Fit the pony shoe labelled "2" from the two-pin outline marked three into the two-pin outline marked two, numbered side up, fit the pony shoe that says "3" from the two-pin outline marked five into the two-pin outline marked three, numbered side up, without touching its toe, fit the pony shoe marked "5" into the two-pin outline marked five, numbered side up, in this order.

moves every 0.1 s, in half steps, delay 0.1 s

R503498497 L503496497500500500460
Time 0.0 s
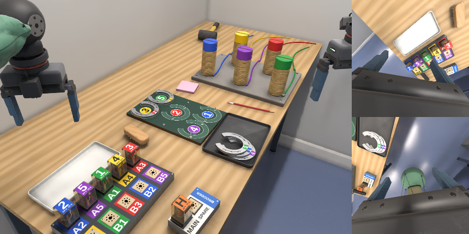C536 R594587388500600500599500512110e718548369 L430598379500600500599500512110e396560258

L506498508500498500460
L516502525500492500460
L529510549500486500460
R503498500 L540516573500480500460
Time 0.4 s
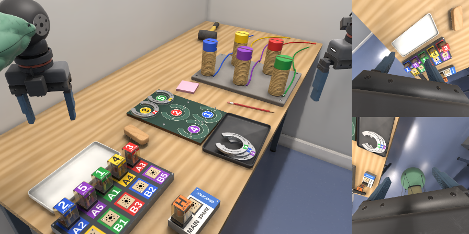C536 R594587388500600500599500512110e718548369 L431599382500600500599500516067e396560260

L547518586502476501474
L550520589502474501500
L551520590502474501500e537510610
L550518589502476501500e541510605
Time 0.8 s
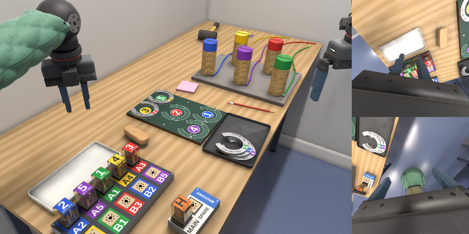C536 R594587388500600500599500512110e718548369 L441604401500600499594500533033e401563279

L550518592502474501500e545512603
L548520590500474500500e551514606
L548522590500476500500e555518601
L550522589503476500500e557516598
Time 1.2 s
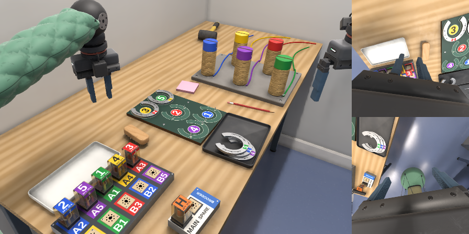C536 R594587388500600500599500512110e718548369 L451609421500600499586500551033e409564299

L546526583503476500500
L545530582502476501500
L543538578502478501500
L540546575502478501500
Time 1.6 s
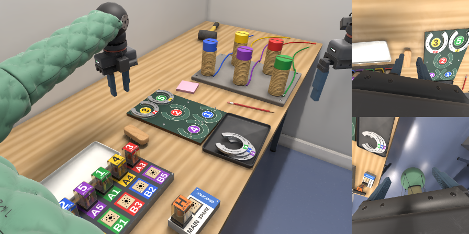C536 R594587388500600500599500512110e718548369 L460615440500600499576500565033e420567317

L534554564502482501500
L529564552502486501500e558528559
L522564535503490500500
L511550518503494500500
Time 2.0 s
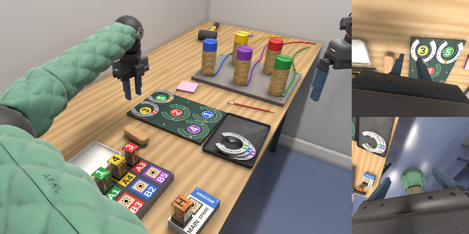C536 R594587388500600500599500512110e718548369 L467629453500600499567501574033e431572330

L503530503
L501512498
hold
R501498498
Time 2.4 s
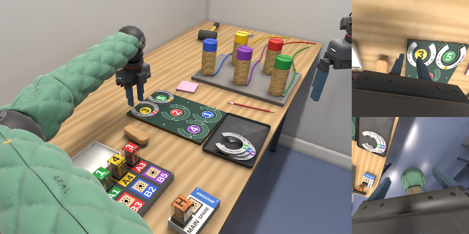C536 R594587388500600500599500512110e718548369 L468635455500600500566500575033e433576331

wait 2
L503494497
L503492497
L503492497
hold
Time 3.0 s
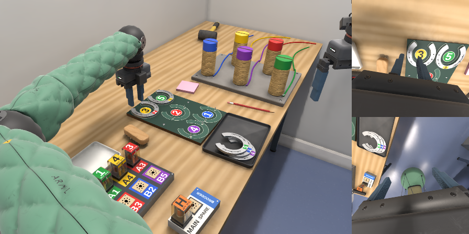C536 R594587388500600500599500512110e717548369 L468634455500600500566500575033e433576331

hold
L503512497
L501528496
L501542496
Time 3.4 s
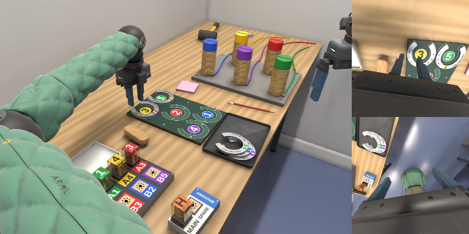C536 R594587388500600500599500512110e717548369 L468635454500600500566500575033e433576331

L500546497
L501540498e519518514
L501524498
L503508497
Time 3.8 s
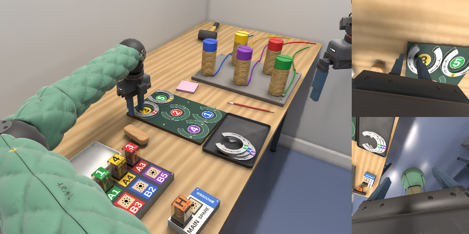C536 R594587388500600500599500512110e717548369 L468645454500600500566500575033e434580331

L503500497
hold
L501496498500500500467
hold
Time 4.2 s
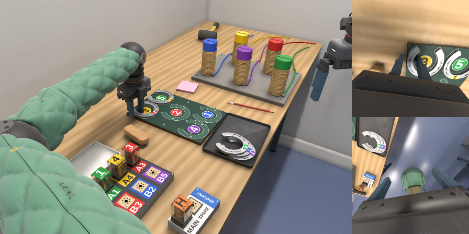C536 R594587388500600500599500512110e718548369 L468647454500600500566500575033e434580331

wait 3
L503496497
hold
hold
L503486497
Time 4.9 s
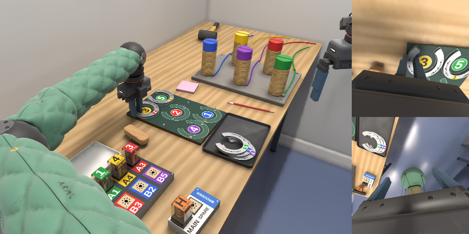C536 R594587388500600500599500512110e717548369 L468647454500600500566500575017e434580331

L503478497
L503470497
L505468497
L521462494
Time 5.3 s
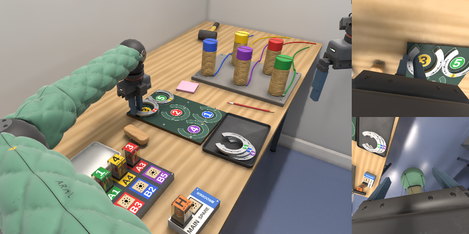C536 R594587388500600500599500512110e718548369 L468644454500600500566500575017e434579331

L541462493
L570472493
L589486490e533504532
L596498488e536506535
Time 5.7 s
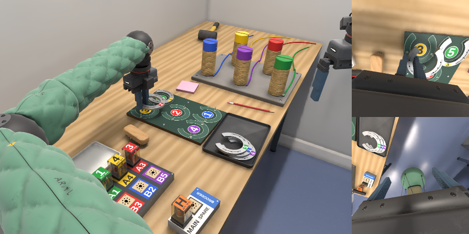C536 R594587388500600500599500512110e718548369 L476637453500600500566500575017e435578332

L587504489500502500500
L562514490
L539520495
L514514496
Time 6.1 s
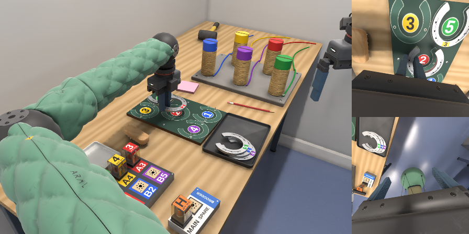C536 R594587388500600500599500512110e717548369 L494639451500600500567500574017e439579336

hold
hold
hold
hold
L501498498
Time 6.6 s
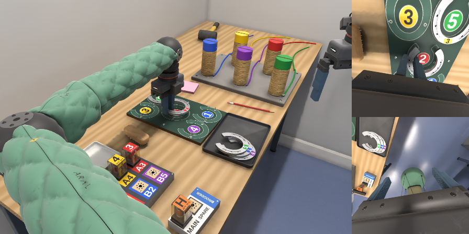C536 R594587388500600500599500512110e718548369 L495642451500600500567500574017e439580337

L503502500
L503506500
L501508498
L500510497
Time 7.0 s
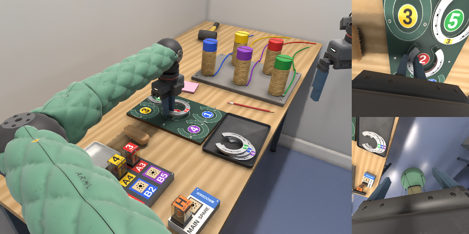C536 R594587388500600500599500512110e718548369 L495643451500600500567500575017e440581337

L500510497
L501514498
L501510498
L503504497
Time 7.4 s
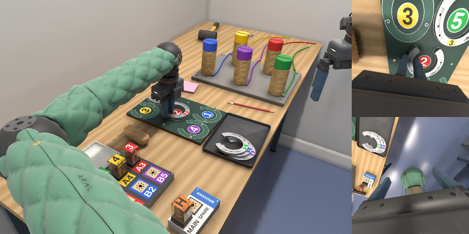C536 R594587388500600500599500512110e717548369 L495646451500600500567500575017e440582337

L503498497
hold
hold
L501496498500500500516
hold
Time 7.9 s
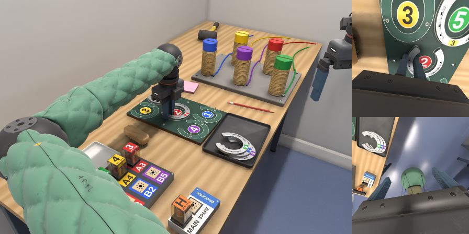C536 R594587388500600500599500512110e718548369 L495647451500600500567500575017e440583337

hold
hold
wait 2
L501480498
L499462502
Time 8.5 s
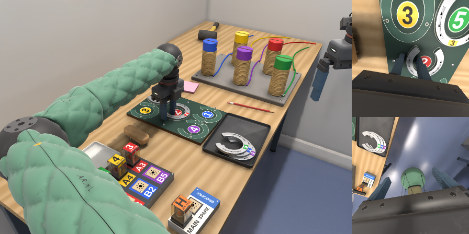C536 R594587388500600500599500512110e717548369 L495647451500600500567500575033e440583337

L490452518e521478524
L478454537500498500500e532480531
L467466559e550488544
L459486571e563496550
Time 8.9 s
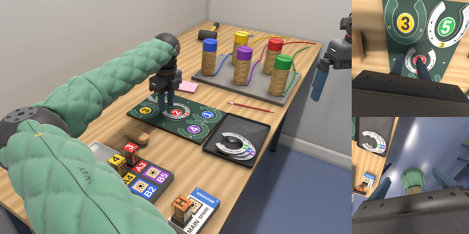C536 R594587388500600500599500512110e717548369 L494640454500600500567500575033e442578339

L455498575
L458504569
L470510549
L483514528
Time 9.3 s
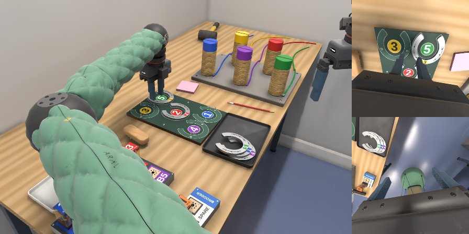C536 R594588388500600500599500512110e717548369 L484638471501600499566500575033e452577347

L491512511
hold
hold
hold
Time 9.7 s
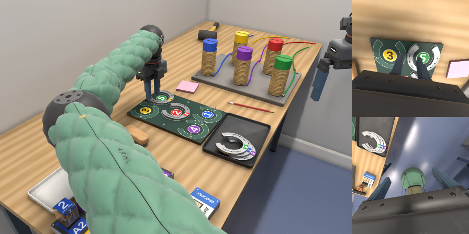C536 R594587388500600500599500512110e718548369 L481641475500600500566500575033e456578350

L503510497
L504522498
L503526497
L501520498
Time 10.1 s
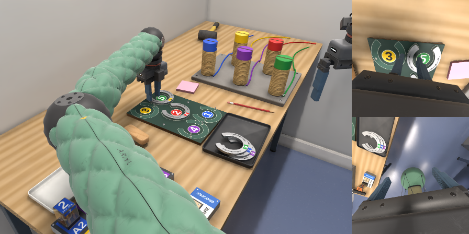C536 R594587388500600500599500512110e718548369 L482643475500600500566500575033e457579350

L500512497
hold
hold
L503494497500500500467
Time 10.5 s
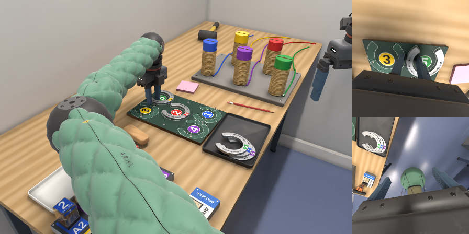C536 R594587388500600500599500512110e717548369 L481647475500600500566500575033e457581350

hold
hold
hold
hold
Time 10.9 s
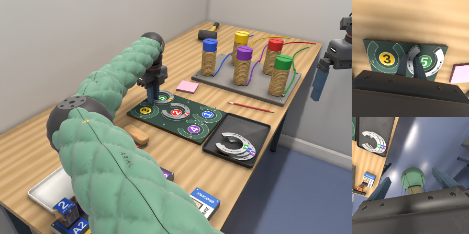C536 R594587388500600500599500512110e718548369 L481646475500600500566500575017e457581350

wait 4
L501488498
L501480498
L503472497
L500468494e516488512
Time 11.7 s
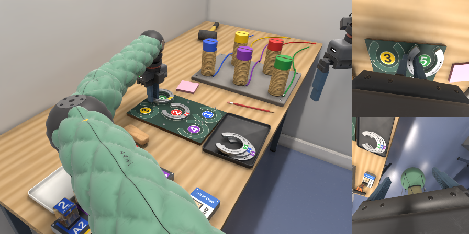C536 R594587388500600500599500512110e718548369 L481644475500600500566500575017e457580350

L493464483
L482460469
L465470446
L453484429500498500500
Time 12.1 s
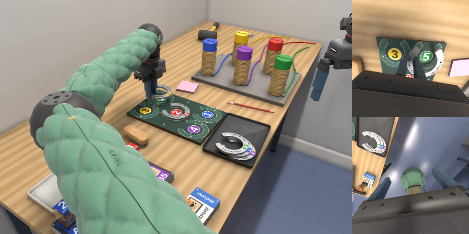C536 R594587388500600500599500512110e718548369 L479638471500600500566500575017e452576347

L450498424
L456506432e453510456
L471516451e474514472
L485520471e495516493
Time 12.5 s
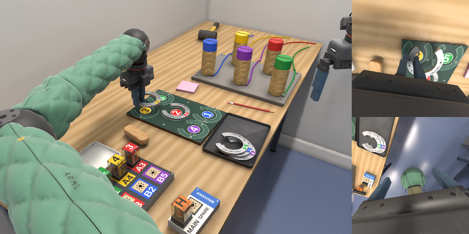C536 R594587388500600500599500512110e718548369 L469638457499600500566500576017e437577335

L495514488e509514505
R504498498 Le515508513
hold
L503496497
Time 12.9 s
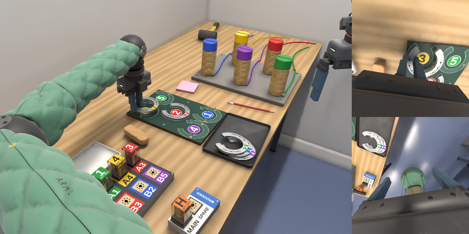C536 R594587388500600500599500512110e718548369 L468641454500600500565500576017e434578332

hold
R501496498 L501496498
L501498498
R501498498 L501500498501498498500
L503502497
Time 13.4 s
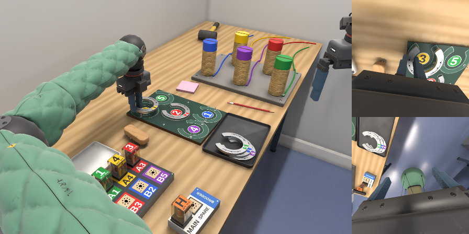C536 R594587388500600500599500512110e717548369 L468642454500600500565500576017e434578331

L503504497
L501508498
L501510498
L503510497
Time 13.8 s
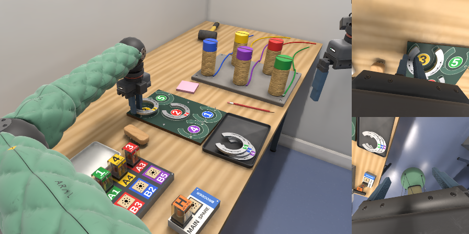C536 R594587388500600500599500512110e717548369 L468644454500600500565500576017e434579331

L503510497
L501506498
L503502500
hold
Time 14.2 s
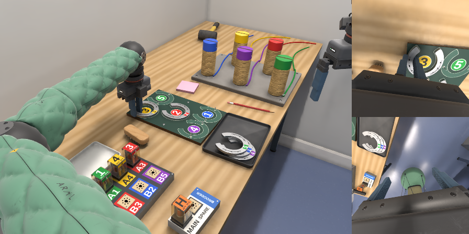C536 R594587388500600500599500512110e717548369 L468646454500600500565500576017e434581331

L503496497
hold
L503496497500500500516
hold
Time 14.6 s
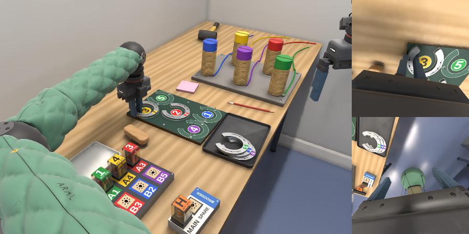C536 R594587388500600500599500512110e717548369 L468646454500600500565500576017e434581331

hold
L501496498
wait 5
L504496498
hold
hold
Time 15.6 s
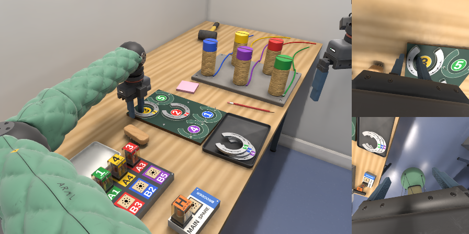C536 R594587388500600500599500512110e717548369 L468647454500600500565500576033e434581331

hold
L501480498
L505462497
L523448489
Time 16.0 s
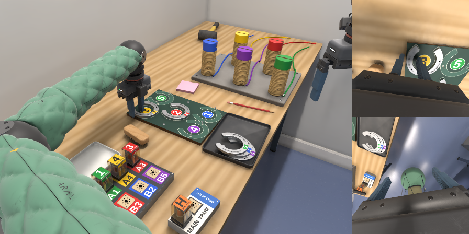C536 R594587388500600500599500512110e717548369 L468644454500600500565500576033e434581331

L545448479499496502500e509486511
L570462471500494500500e509488511
L588482463500494500500
L595494459500492500500
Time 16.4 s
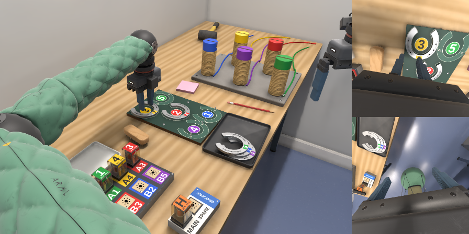C536 R594587388500600500599500512110e717548369 L479636450500600500563499578033e433577331

L597496460500492500500
L598498458500492500500
L599498457498494499500e524512521
L598496458498494499500e527510524
